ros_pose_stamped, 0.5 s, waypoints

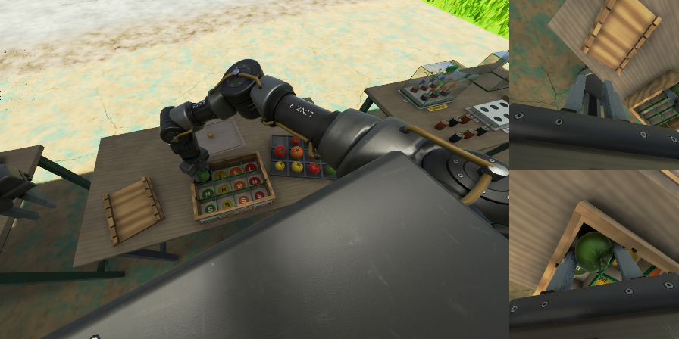R 530 6 73, 0 0 -100, 55 -83 0, 55. L 461 371 307, 0 0 -100, 40 -92 0, 26. Base. Head -28 59. Camera 110 -30 710, 45 -24 -86, -46 -89 0
right_pose: {position: {x: 0.5303, y: 0.0061, z: 0.0730}, orientation: {x: -0.957, y: -0.290, z: 0.002, w: 0.000}}
right_gripper: {position: 0.0555}
left_pose: {position: {x: 0.4607, y: 0.3705, z: 0.3072}, orientation: {x: -0.979, y: -0.203, z: 0.000, w: 0.000}}
left_gripper: {position: 0.0264}
base: {forward: 0.0000, left: 0.0000, turn_left: 0.000}
head: {pan: -0.481, tilt: 1.038}

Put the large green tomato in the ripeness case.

right_pose: {position: {x: 0.5301, y: 0.0056, z: 0.0599}, orientation: {x: -0.957, y: -0.290, z: 0.002, w: 0.000}}
right_gripper: {position: 0.0705}
left_pose: {position: {x: 0.4605, y: 0.3701, z: 0.3074}, orientation: {x: -0.979, y: -0.203, z: 0.000, w: 0.001}}
